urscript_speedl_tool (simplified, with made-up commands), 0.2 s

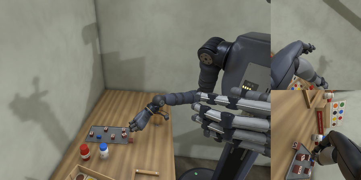R -26 654 662, -69 70 17, -26 -2 -96, 0, tips 14 39 125, 18 50 125, 7 43 73, -10 41 65, -21 39 59. L 144 148 226, -59 14 79, 80 21 56, 96, tips 15 12 123, 21 -106 124, 4 -106 125, -13 -107 122, -28 -104 102. Base. Camera 737, 0 51 86, 100 1 0

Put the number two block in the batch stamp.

right: speedl(in_tool([0.006, 0.025, -0.020, -0.26, -0.30, -0.29]), a=5)
right: rq_move(254)
right: set_thumb([0.000, 0.000, 0.000])
right: set_index([0.000, 0.000, 0.000])
right: set_middle([0.000, 0.000, 0.000])
right: set_ring([0.000, 0.000, 0.000])
right: set_little([0.000, 0.000, 0.000])
left: speedl(in_tool([0.000, 0.000, 0.000, 0.00, 0.00, 0.00]), a=5)
left: rq_move(0)
left: set_thumb([0.000, 0.000, 0.000])
left: set_index([0.000, 0.000, 0.000])
left: set_middle([0.000, 0.000, 0.000])
left: set_ring([0.000, 0.000, 0.000])
left: set_little([0.000, 0.000, 0.000])
set_base([0.000, 0.000, 0.00])
